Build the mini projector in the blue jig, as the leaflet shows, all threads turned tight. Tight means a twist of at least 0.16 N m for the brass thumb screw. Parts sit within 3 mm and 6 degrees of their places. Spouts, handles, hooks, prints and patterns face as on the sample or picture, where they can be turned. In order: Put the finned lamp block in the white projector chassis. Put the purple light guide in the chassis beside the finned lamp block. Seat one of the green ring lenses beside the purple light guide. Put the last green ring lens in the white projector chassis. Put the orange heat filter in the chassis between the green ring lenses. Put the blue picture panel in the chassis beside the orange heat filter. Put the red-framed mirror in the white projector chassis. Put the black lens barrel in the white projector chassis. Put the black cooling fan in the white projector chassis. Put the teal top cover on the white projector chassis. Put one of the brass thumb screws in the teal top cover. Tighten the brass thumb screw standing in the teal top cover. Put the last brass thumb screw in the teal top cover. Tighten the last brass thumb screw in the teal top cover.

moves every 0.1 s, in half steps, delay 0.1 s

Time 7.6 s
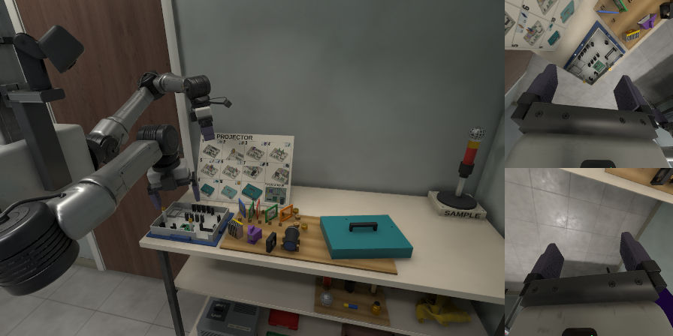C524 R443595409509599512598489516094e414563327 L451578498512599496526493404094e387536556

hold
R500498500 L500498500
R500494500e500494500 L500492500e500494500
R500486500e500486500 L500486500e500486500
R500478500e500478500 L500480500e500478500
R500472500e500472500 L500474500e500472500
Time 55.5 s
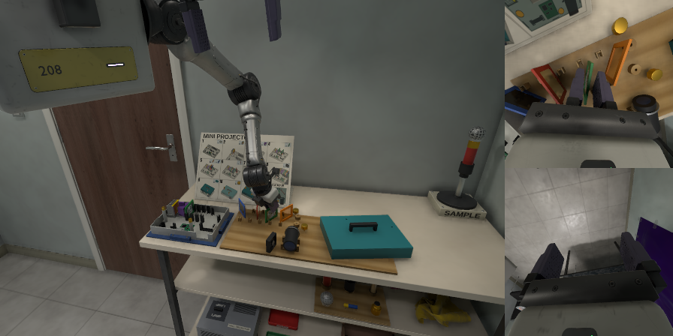C524 R491500353513599508597489477094e433468288 L510645477533590530569499428018e487537510

hold
L500500500500500500482
hold
hold
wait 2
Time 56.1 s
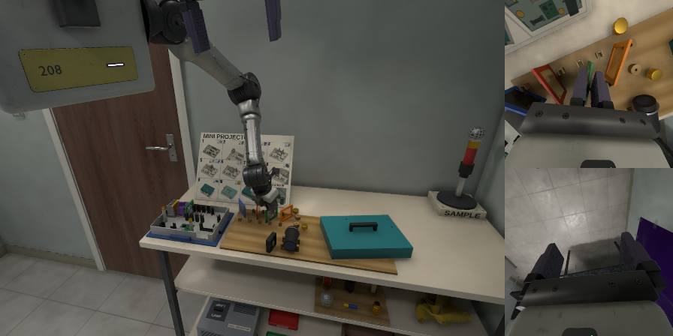C524 R491500353513599508597489477094e433468288 L510645477533590530569499428007e487537510

hold
L500492500
L500478500
L501456502
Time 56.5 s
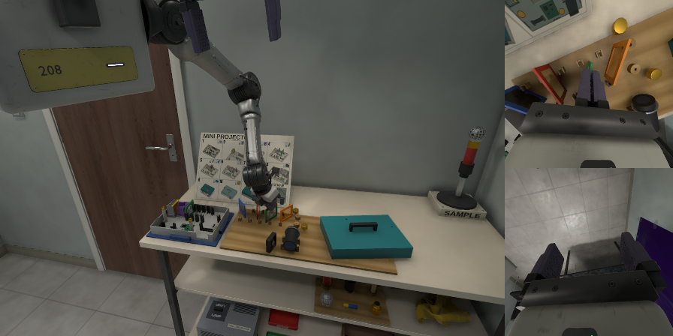C524 R491500353513599508597489477094e433468288 L510643477533590530569499428002e487536511

L498436501
L482428503500496500500
L455430505500490500500
L428450508500482500500
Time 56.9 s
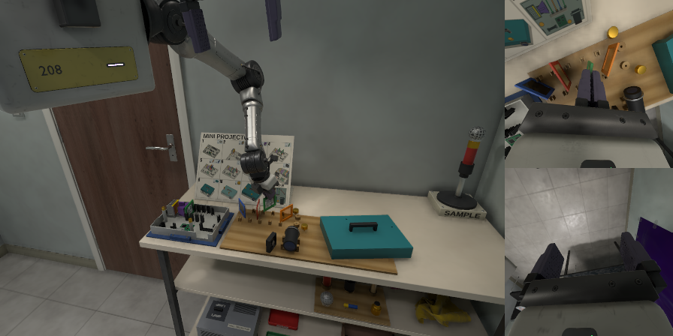C524 R491500353513599508597489477094e433468288 L506628477532590531571499430002e490525517

L407476510500476500500
L392496511501474502500
L388502511501474502500
L390502510500474500500
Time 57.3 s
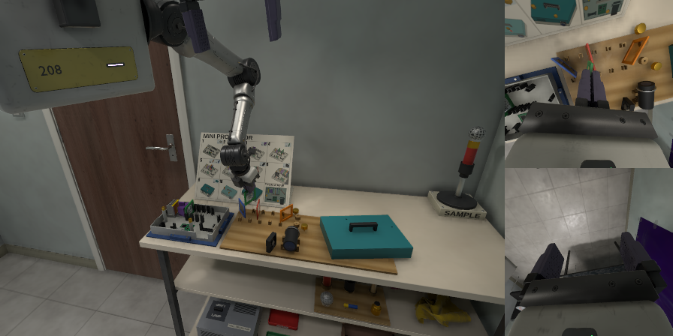C524 R491500353513599508597489477094e433468288 L487625479526590535581499442002e487525519

L390502510500472500500e467526505
L390504510501472502500
L392502510501474502500
L392504510501476502500
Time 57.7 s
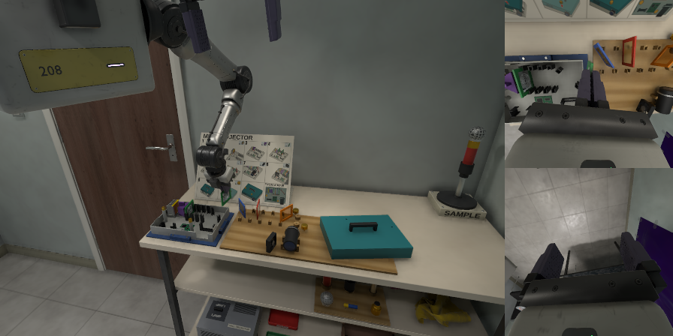C524 R491500353513599508597489477094e433468288 L461626482517590540592500462002e477532521

L399506511501476502500
L423516508501480502500
L458530504
L486536502500496500500
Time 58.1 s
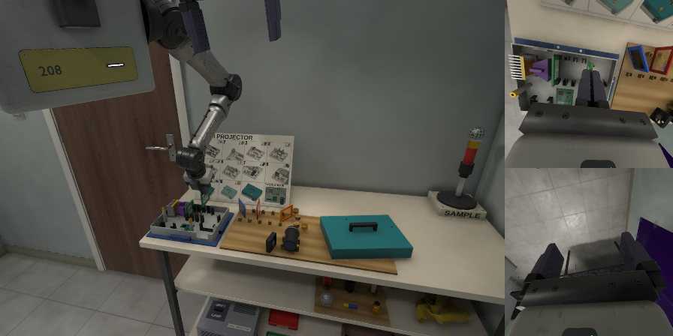C524 R491500353513599508597490477094e433468288 L445628483511590543597500475002e469536522

L497528499
L500516500
L502506499
hold
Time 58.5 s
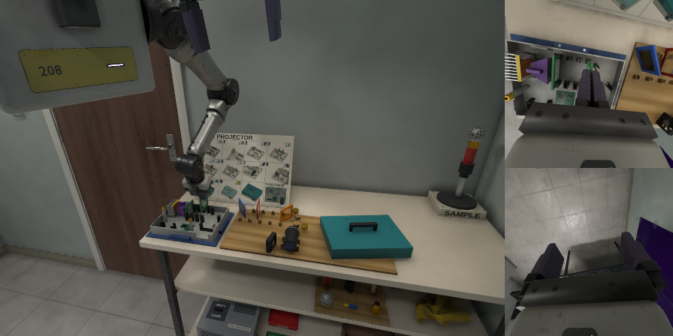C524 R491500353513599508597489477094e433468288 L444634483510590543597500475002e466540520

hold
L500500500
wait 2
L500502500
L497508499
L497510497501500497500
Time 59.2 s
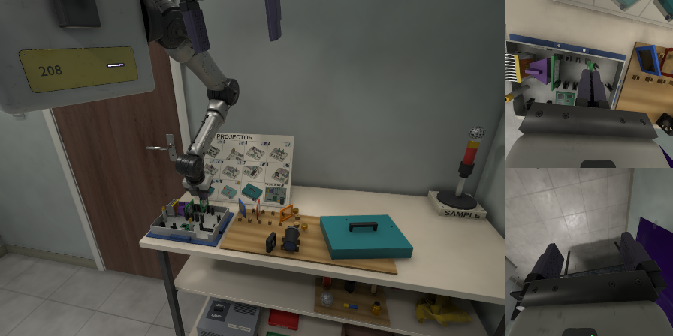C524 R491500353513599508597489477094e433468288 L444634483511590543597500475002e466540520

L499512498
L500512500500500500500
L500512500
L499510498
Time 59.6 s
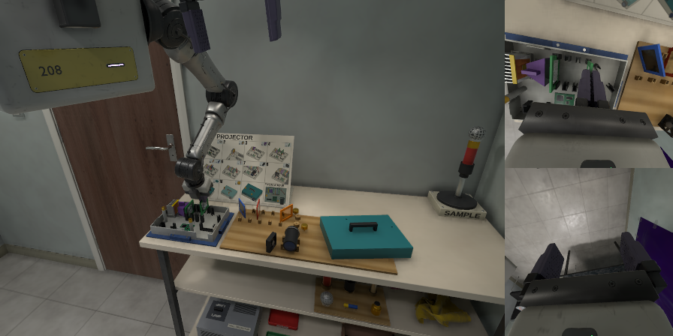C524 R491500353513599508597489477094e433468288 L444637483511590543597500475002e465542519

L500512500
L501512502
L500510500
L500510500
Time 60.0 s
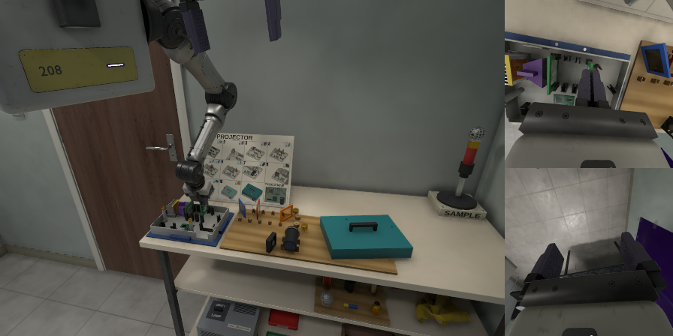C524 R491500353513599508597489477094e433468288 L444639483511590543597500475002e464543518

L500512500
L500512500
L500512500
L500512500
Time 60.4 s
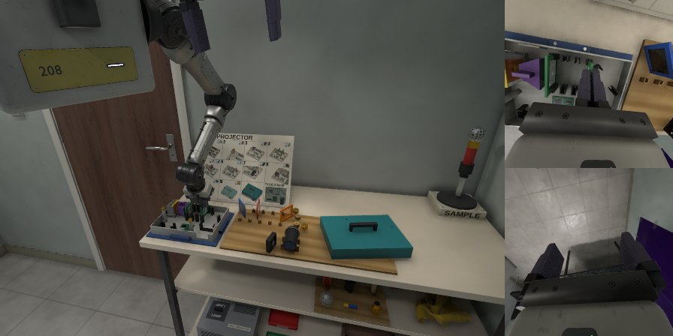C524 R491500353513599508597489477094e433468288 L444642483511590543597500475002e464544517

L500510500
L500510500
hold
L500502500
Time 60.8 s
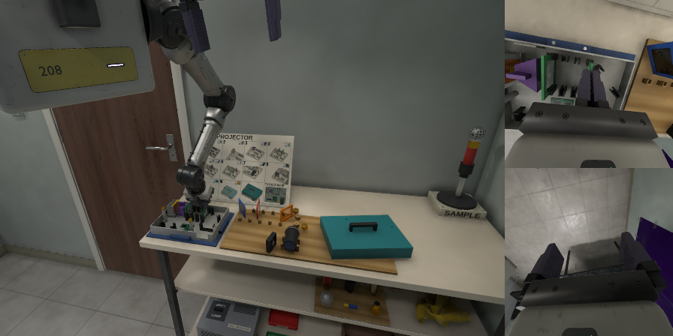C524 R491500353513599508597489477094e433468288 L444644483511590543597500475002e463545516

hold
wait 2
L500500500500500500516
hold
hold
